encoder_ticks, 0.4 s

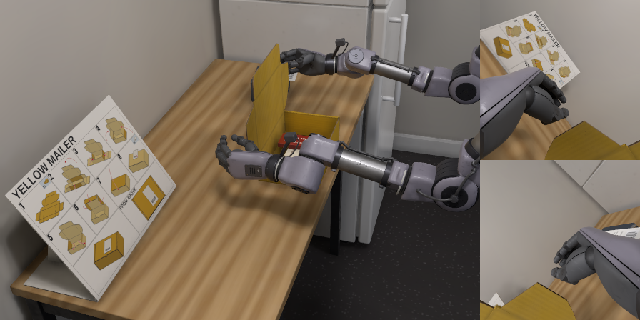R joints 17 2 86 44 -17 49, 696 -208 1031, 67 75 0, 75 -67 0, 10, tips 15 34 125, 22 59 126, 5 60 126, -12 60 121, -31 61 109. L joints 17 2 86 44 -17 49, 695 212 1027, 67 -74 0, -74 -67 0, 10, tips 15 -34 125, 22 -59 126, 5 -59 125, -12 -60 122, -31 -61 110. Torso joints 592. Base. Camera 200 1329 1809, 32 -76 -57, -94 -35 -7
2245,2072,3025,2547,1852,2610,10,15,34,125,22,59,126,5,60,126,-12,60,121,-31,61,109,2242,2075,3022,2554,1859,2607,10,15,-34,125,22,-59,126,5,-59,125,-12,-60,122,-31,-61,110,592,0,0,2048

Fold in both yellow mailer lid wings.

2241,2064,3031,2532,1850,2617,10,15,34,125,21,59,126,5,60,126,-12,60,121,-31,61,109,2239,2070,3027,2542,1858,2614,10,15,-34,125,22,-59,126,5,-60,125,-12,-60,121,-31,-61,110,592,0,0,2048
